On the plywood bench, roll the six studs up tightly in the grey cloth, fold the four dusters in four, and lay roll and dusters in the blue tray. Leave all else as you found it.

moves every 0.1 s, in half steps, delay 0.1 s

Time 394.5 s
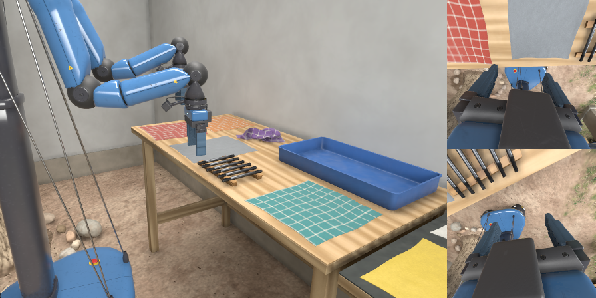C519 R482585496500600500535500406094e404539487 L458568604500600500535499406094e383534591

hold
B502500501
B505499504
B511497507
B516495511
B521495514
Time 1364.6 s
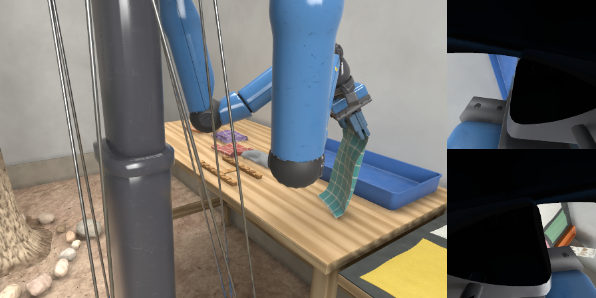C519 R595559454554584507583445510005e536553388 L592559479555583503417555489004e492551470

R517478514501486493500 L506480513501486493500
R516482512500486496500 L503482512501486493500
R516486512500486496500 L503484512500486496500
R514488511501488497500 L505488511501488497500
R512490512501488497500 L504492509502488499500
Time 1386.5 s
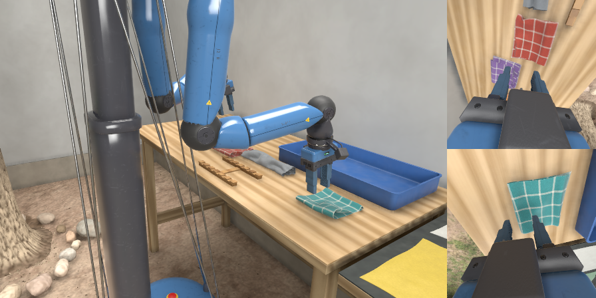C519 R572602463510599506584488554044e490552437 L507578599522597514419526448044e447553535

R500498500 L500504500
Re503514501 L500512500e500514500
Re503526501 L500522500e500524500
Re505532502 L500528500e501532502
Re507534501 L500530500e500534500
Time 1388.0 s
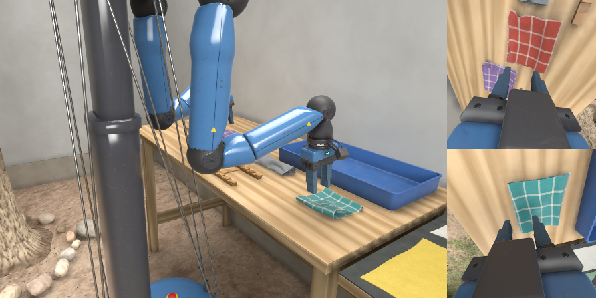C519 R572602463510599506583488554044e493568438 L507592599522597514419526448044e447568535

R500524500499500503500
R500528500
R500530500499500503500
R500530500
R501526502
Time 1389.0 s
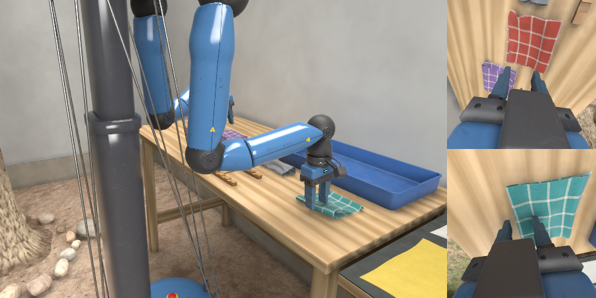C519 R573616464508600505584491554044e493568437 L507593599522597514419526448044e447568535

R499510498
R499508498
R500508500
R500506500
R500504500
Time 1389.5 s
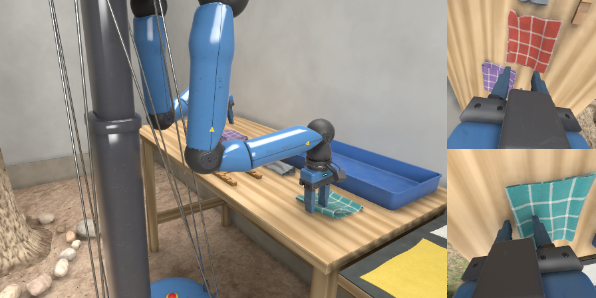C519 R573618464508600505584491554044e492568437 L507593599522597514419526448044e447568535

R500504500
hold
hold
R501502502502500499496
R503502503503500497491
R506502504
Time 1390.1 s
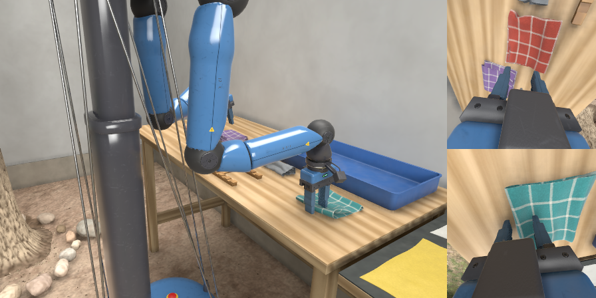C519 R573619464508600505584490554044e492568437 L507593599522597514419526448044e447568535

R507502506505500496485 L500500500
R507502506504500494500
R507502506504498494492
R509502505
R508500503503500497496
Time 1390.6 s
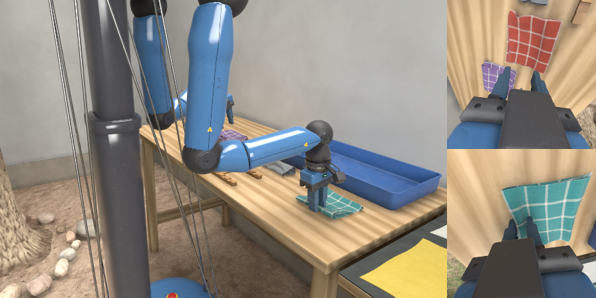C519 R574619465512599508583486554023e491567437 L507593599522597514419526448044e447568535

R508502503504500494500
R505500502502500495496
R506500504503500497500
R506500504503500497496
R505500502
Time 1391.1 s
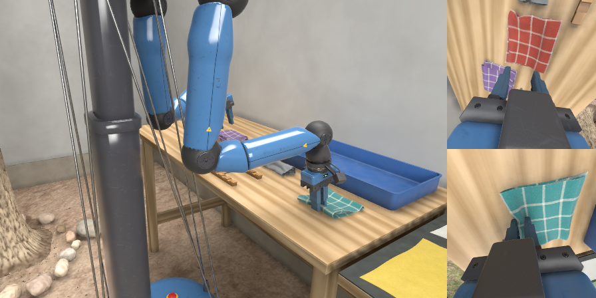C519 R575618466515598510583482553012e490567437 L507593599522597514419526448044e447568535

R503502503500500500494
R504502505500500500494
R506502504500500500495
R505502502500500500495
R503502501500500500495
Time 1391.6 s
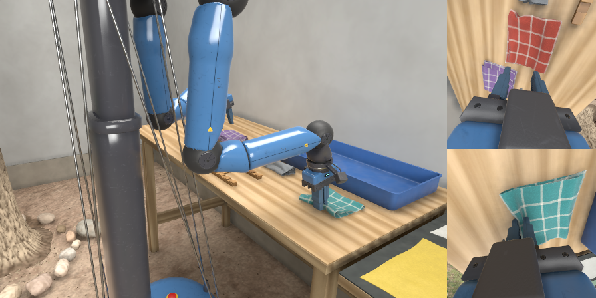C519 R577618466516598511582481553011e491568437 L507593599522597514419526448044e447568535

hold
hold
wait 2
R500498500
R500492500
R503484501
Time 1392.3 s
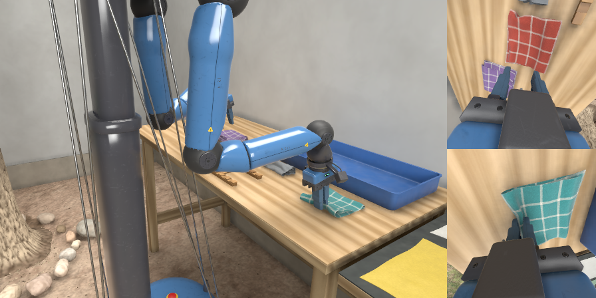C519 R577618466516598511582481553010e491568437 L507593599522597514419526448044e447568535

R503478503502500499500
R504476505501500497500
R505476502501500497500
R506474504
R509472505503500497500
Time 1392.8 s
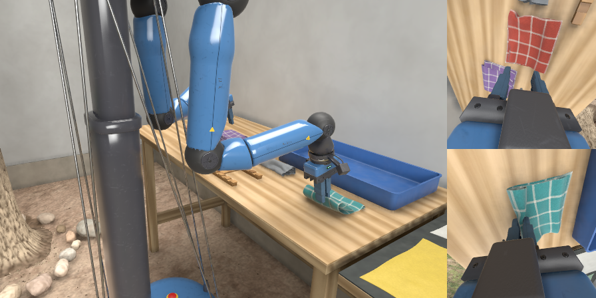C519 R578612467518598511582479553010e492568437 L507593599522597514419526448044e447568535

R511472506503500497500
R512470508504500494500
R513468510504500494500
R513466510504500494500
R515466509504500494500
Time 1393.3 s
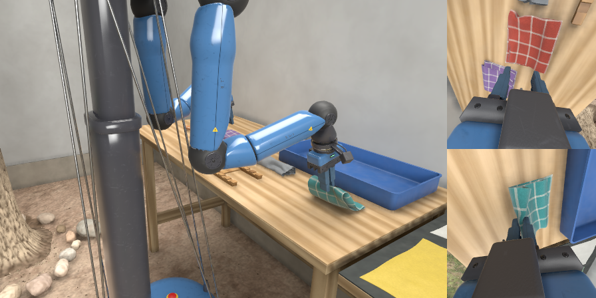C519 R581604469522597514581474553010e494568438 L507593599522597514419526448044e447568535

R517466510506500493500
R517466510505500491500
R517464510505500491500
R517464510505500491500
R519462509507500490500
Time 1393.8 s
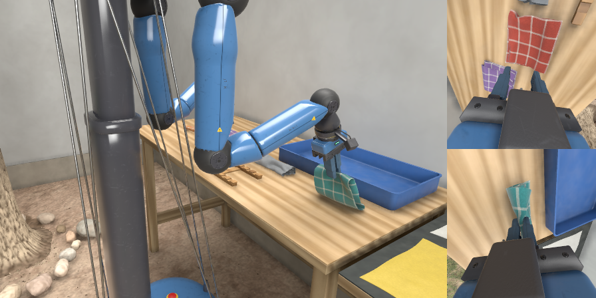C519 R586594472529594519579465551010e497568439 L507593599522597514419526448044e447568535

R519462509507500490500
R522462510505500491500
R522464510505500491500
R524464509506500493500
R525464511506500493500
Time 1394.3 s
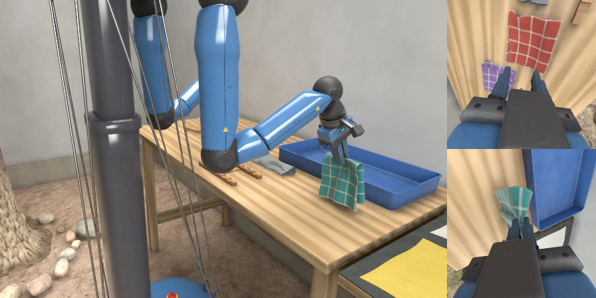C519 R592584475537590524575456549010e502568440 L507593599522597514419526448044e447568535

R525466511505500491500
R526464510505500491500
R526464510506500493500
R529466511504500494500
R530470513504500494500
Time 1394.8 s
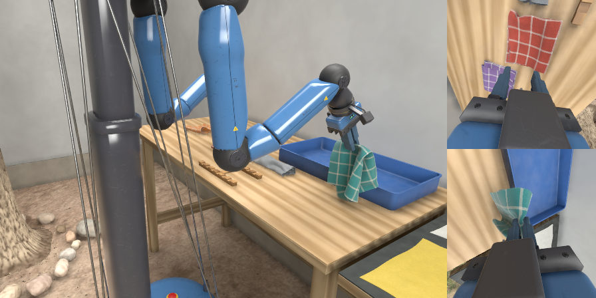C519 R599574478543586528572449547010e509568442 L507593599522597514419526448044e447568535

R532478514
R532486514503500497500
R536492517
R540498517
R544500520498500501500
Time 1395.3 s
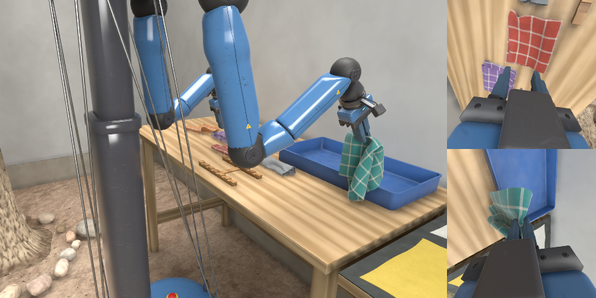C519 R608570482546584530570445545010e518567445 L507593599522597514419526448044e447568535

R549500522
R552500523498500501500
R552500525
R552500525499500503500
R552502525
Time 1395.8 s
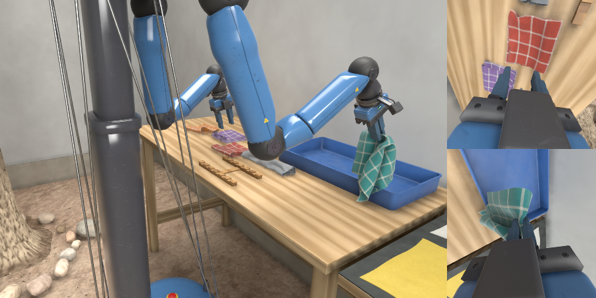C519 R622570489544585529571447546010e531563450 L507593599522597514419526448044e447568535

R550502524499500503500
R547500523
R545500522498500501500
R539502520498500501500
R534502518
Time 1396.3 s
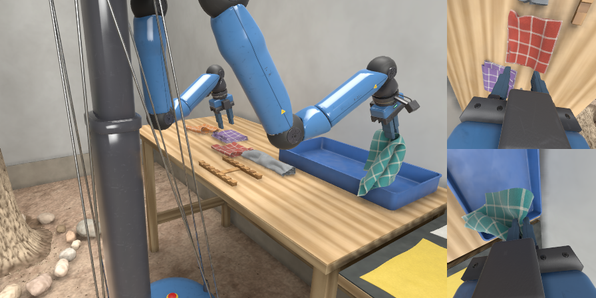C519 R636571495542586528572450547010e543557455 L507593599522597514419526448044e447568535

R531504517499500503500
R530506518
R530508519498500501500
R530510518498500501500
R529512516499500503500
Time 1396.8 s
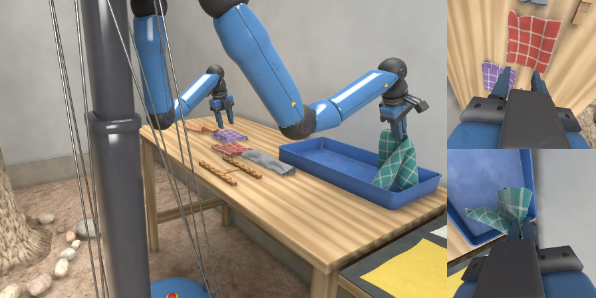C519 R645573500540588526573452548010e551552458 L507593599522597514419526448044e447568535

R529512516
R527512517498502501500
R524512516498502501500
R523512514499500503500
R521514513
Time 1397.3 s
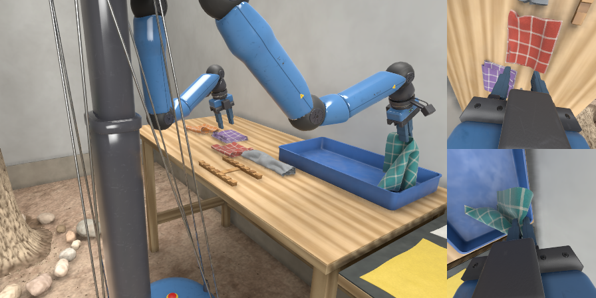C519 R653577505539589525575454548010e558546462 L507593599522597514419526448044e447568535

R518512512
R515510509498500501500
R514508507
R510508507
R507506506500500500500
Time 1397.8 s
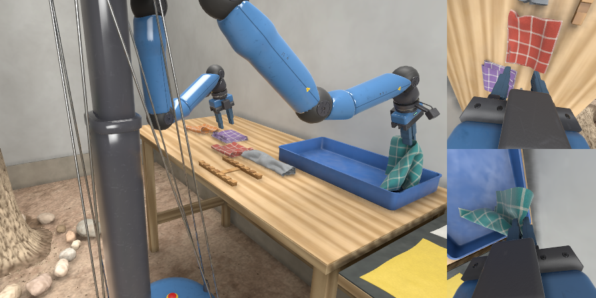C519 R657580507537590524575456549010e562542464 L507593599522597514419526448044e447568535

R503504503
hold
hold
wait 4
R500498500
R497490499 L502498499499500498500
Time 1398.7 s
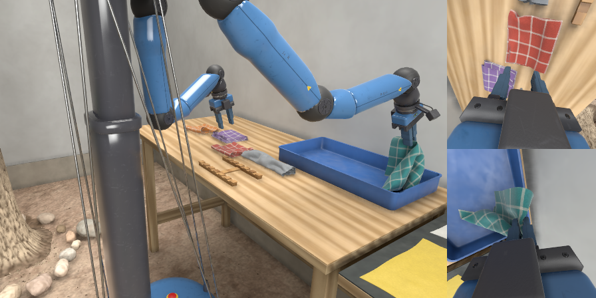C519 R658581508537590524575456549010e563541464 L507593599522597514419526448044e447568535

R495480498 L504496500496500495500
R495472498502500499500 L506494504493502494500
R495466498503500497500 L508492503492502492500
R491462500503500497500 L510492502492502491500
R488458499503500497500 L512492501492502491500
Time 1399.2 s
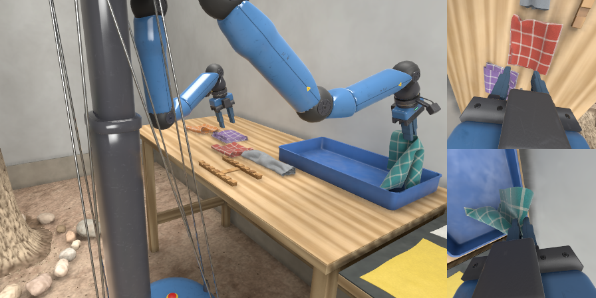C519 R657575508538589525575454548010e562541464 L509591600526596510420527447044e448568537

R488454499502500495500 L512490503489502490500
R488452499504500494500 L514490503489502490500
R487452499504500494500 L514490503489502490500
R486452497504500494500 L516490502488502488500
R487456499505500496500 L515488500488502488500
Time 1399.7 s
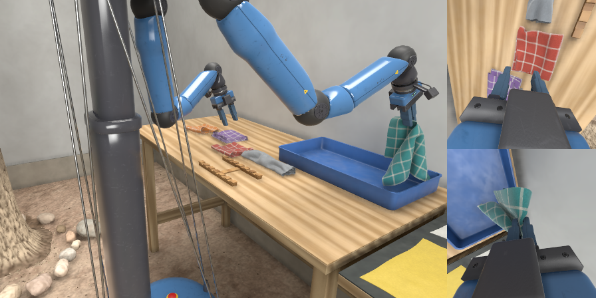C519 R654563507543586528572449547010e560543464 L513589600536593499421530446044e451567541

R487458499505500496500 L515488500486502489500
R485458500504500494500 L515488500486502489500
R482460504504500494500 L515488500486502489500
R478458505504500494500 L513490501489502490500
R476456506505500491500 L513490501490502491500
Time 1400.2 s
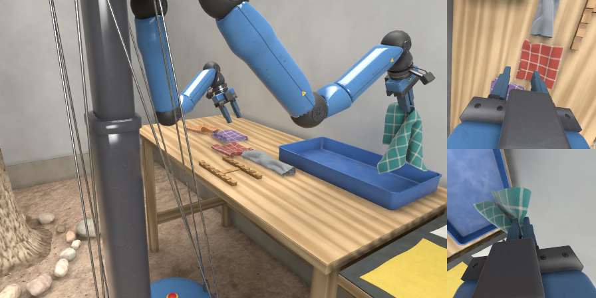C519 R649551507548582531569443544010e559545463 L517586600546588487424531444044e453567545

R473458508505500491500 L514490498488502492500
R471460508505500491500 L514488496488502492500
R470464511506500493500 L515488495488502492500
R469468514504500494500 L516490493486502493503
R469476514502498495500 L518490492486504493500
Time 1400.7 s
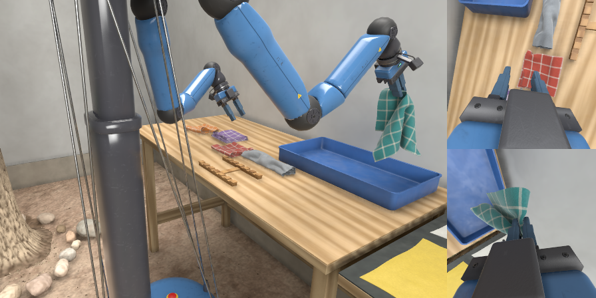C519 R642540510554577535565436541010e555547464 L521583600552582477425531442044e454566549

R469484514503498497500 L520488491486504493500
R467492514503500497500 L521488489486502493500
R466496513 L520488487485502491500
R463498516 L520486487485504491500
R461498519502500499500 L520486487486504493500
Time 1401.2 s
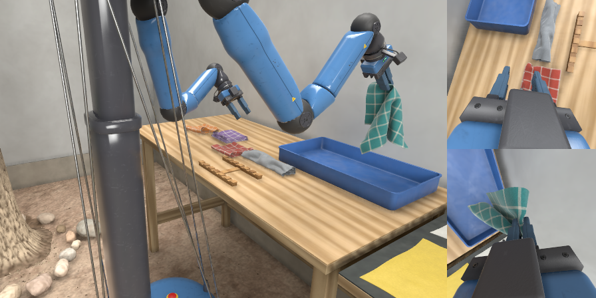C519 R633536513557574537562432540010e551550466 L527580597557574464425528440047e456565553

R459498520 L522488486484504494500
R458498523501500497500 L524488485484504494503
R456498524 L523488483484504494500
R454498525 L523488483484502494505
R454498525 L523488483486502493500
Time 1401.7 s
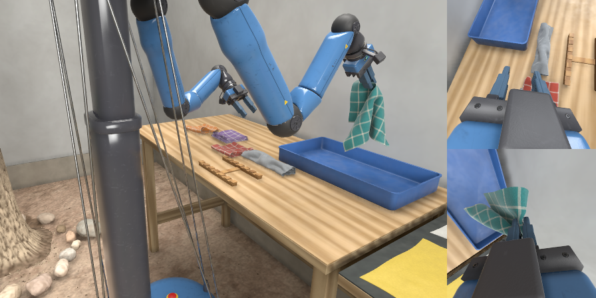C519 R621535519558573537561431539010e544553468 L533577593559565451424523439047e459563556

R452498525502500499500 L523488483486504493506
R453498527 L522488481484504494500
R453498527 L521488482485504496500
R453500527 L521488484487504495500
R453500527501500497500 L521488484487504495503
